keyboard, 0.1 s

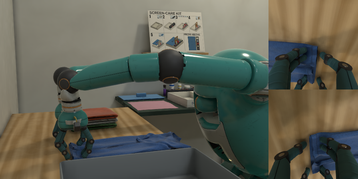R -221 338 1014, 10 99 -6, 95 -8 31, 34, tips 0 -26 145, 12 25 147, -12 25 147. L -185 336 905, 3 99 10, -95 6 -30, 34, tips 0 26 145, 12 -25 146, -12 -25 147. Base. Camera 357, 0 14 99, 100 0 0

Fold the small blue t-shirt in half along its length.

R> f1 w1 L> f1
